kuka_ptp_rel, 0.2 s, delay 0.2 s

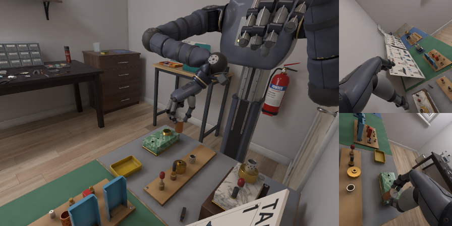R joints 71 19 -97 108 39 -107 127, 478 -62 112, 1 0 -100, 78 -62 1, 21, tips 15 30 124, 23 66 125, 6 66 124, -10 40 58, -21 40 53. L joints 58 13 -19 105 17 -111 24, 610 164 387, 17 0 -99, -99 0 -17, 96, tips 15 12 123, 21 -106 124, 4 -106 125, -13 -107 122, -28 -104 102. Torso joints 803. Camera 940 250 404, -71 -56 -44, -64 76 7

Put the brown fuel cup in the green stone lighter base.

R: PTP_REL {A1 -0.03, A2 1.62, A3 -0.27, A4 0.13, A5 -0.42, A6 1.20, A7 -0.57}
R: GRIP(6.6)
